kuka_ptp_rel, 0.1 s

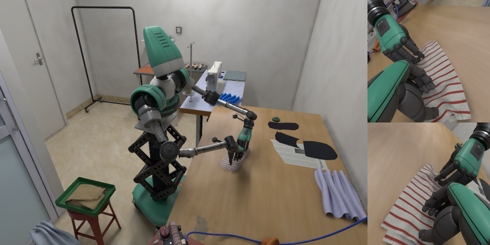R joints 49 34 -50 85 80 -66 -48, 516 -84 837, 1 3 -100, 20 98 3, 32, tips 9 9 124, 21 56 126, 4 57 125, -12 57 122, -28 59 109. L joints 61 18 -55 58 88 -79 -75, 543 41 839, -1 -2 -100, 19 98 -2, 33, tips 9 -9 124, 21 -57 125, 4 -56 125, -13 -58 122, -28 -60 109. Torso joints 275. Base. Camera 616 -1192 1731, -30 81 -51, 94 34 -1

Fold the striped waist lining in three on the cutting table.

R: PTP_REL {A1 -0.70, A2 0.82, A3 0.52, A4 1.23, A5 -0.49, A6 0.89, A7 2.14}
R: GRIP(34.3)
R: SET_thumb({thumb_x 0.0, thumb_y -5.0, thumb_z 0.0})
R: SET_index({index_x -1.0, index_y 4.0, index_z 0.0})
R: SET_middle({middle_x 0.0, middle_y 4.0, middle_z 0.0})
R: SET_ring({ring_x 0.0, ring_y 5.0, ring_z 0.0})
R: SET_little({little_x 0.0, little_y 7.0, little_z 0.0})
L: PTP_REL {A1 -0.82, A2 1.09, A3 0.57, A4 1.72, A5 -0.20, A6 1.19, A7 1.82}
L: GRIP(35.3)
L: SET_thumb({thumb_x 0.0, thumb_y 5.0, thumb_z 0.0})
L: SET_index({index_x 0.0, index_y -5.0, index_z 0.0})
L: SET_middle({middle_x 0.0, middle_y -3.0, middle_z 0.0})
L: SET_ring({ring_x 0.0, ring_y -6.0, ring_z 0.0})
L: SET_little({little_x 0.0, little_y -8.0, little_z 0.0})
